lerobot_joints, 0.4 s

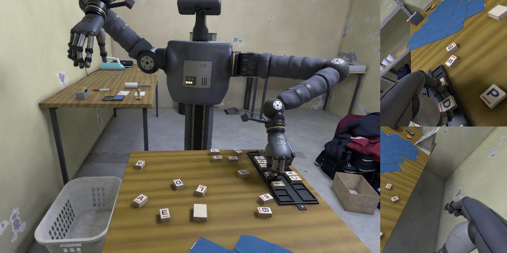R joints -7 132 30 113 111 -60 43, 478 -274 367, 0 0 -100, 100 0 0, 96, tips 15 -12 123, 21 106 124, 4 106 125, -13 107 122, -28 104 102. L joints 99 71 -123 128 36 -62 89, 464 301 26, 0 0 -100, -98 -21 0, 19, tips 15 -28 124, 23 -62 126, 6 -62 126, -10 -41 58, -22 -41 52. Torso joints 647. Base. Camera 1180 111 465, -92 -12 -38, -14 99 3
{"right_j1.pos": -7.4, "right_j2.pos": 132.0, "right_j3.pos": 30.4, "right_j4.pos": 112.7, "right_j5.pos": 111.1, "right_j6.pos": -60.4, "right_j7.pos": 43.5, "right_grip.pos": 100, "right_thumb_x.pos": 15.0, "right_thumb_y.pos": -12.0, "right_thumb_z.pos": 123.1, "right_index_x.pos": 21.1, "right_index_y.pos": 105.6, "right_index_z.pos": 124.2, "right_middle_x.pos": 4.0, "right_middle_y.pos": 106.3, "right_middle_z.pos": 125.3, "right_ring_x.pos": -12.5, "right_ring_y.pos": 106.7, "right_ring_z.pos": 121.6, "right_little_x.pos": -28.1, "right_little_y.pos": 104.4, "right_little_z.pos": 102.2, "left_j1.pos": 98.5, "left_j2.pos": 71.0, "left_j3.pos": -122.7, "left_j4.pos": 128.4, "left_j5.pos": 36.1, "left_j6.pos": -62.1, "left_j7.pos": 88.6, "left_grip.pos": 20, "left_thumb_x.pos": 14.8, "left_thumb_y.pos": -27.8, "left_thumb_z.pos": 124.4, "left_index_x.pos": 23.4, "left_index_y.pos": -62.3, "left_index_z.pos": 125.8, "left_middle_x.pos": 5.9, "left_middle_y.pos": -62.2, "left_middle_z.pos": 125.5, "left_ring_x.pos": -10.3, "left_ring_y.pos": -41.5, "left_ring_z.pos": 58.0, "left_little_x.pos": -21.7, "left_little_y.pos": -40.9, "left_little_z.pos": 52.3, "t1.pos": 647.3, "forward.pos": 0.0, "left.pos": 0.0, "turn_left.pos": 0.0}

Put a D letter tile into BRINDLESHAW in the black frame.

{"right_j1.pos": -7.4, "right_j2.pos": 132.0, "right_j3.pos": 30.4, "right_j4.pos": 112.6, "right_j5.pos": 111.1, "right_j6.pos": -60.4, "right_j7.pos": 43.5, "right_grip.pos": 100, "right_thumb_x.pos": 14.9, "right_thumb_y.pos": -12.0, "right_thumb_z.pos": 123.1, "right_index_x.pos": 21.1, "right_index_y.pos": 105.6, "right_index_z.pos": 124.3, "right_middle_x.pos": 3.9, "right_middle_y.pos": 106.3, "right_middle_z.pos": 125.3, "right_ring_x.pos": -12.6, "right_ring_y.pos": 106.7, "right_ring_z.pos": 121.6, "right_little_x.pos": -28.2, "right_little_y.pos": 104.3, "right_little_z.pos": 102.2, "left_j1.pos": 98.7, "left_j2.pos": 71.1, "left_j3.pos": -122.7, "left_j4.pos": 128.5, "left_j5.pos": 36.3, "left_j6.pos": -62.2, "left_j7.pos": 88.4, "left_grip.pos": 23, "left_thumb_x.pos": 14.7, "left_thumb_y.pos": -25.9, "left_thumb_z.pos": 124.6, "left_index_x.pos": 23.5, "left_index_y.pos": -63.9, "left_index_z.pos": 125.8, "left_middle_x.pos": 5.9, "left_middle_y.pos": -63.9, "left_middle_z.pos": 125.6, "left_ring_x.pos": -10.5, "left_ring_y.pos": -41.7, "left_ring_z.pos": 58.0, "left_little_x.pos": -21.1, "left_little_y.pos": -40.1, "left_little_z.pos": 52.8, "t1.pos": 647.1, "forward.pos": 0.0, "left.pos": 0.0, "turn_left.pos": 0.0}
